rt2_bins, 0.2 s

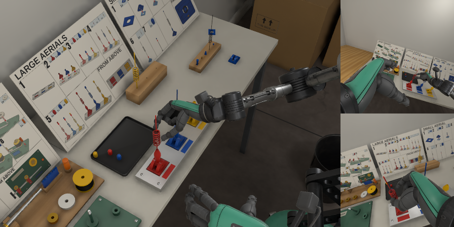R 596 -34 180, 57 50 -65, 65 -76 -1, 18, tips 15 24 124, 15 70 125, 6 44 67, -10 42 59, -22 41 53. L 408 246 371, 21 -80 -57, -98 -14 -17, 96, tips 15 12 123, 21 -106 124, 4 -106 125, -13 -107 122, -28 -104 102. Base. Camera 423 661 1081, 14 -64 -76, -98 -20 0

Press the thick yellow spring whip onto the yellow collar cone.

0 115 122 133 128 128 124 206 128 129 129 128 128 128 128 128 131 128 126 130 128 128 130 128 128 128 128 128 128 0 128 128 128 128 128 128 128 128 128 128 128 128 128 128 128 128 128 128
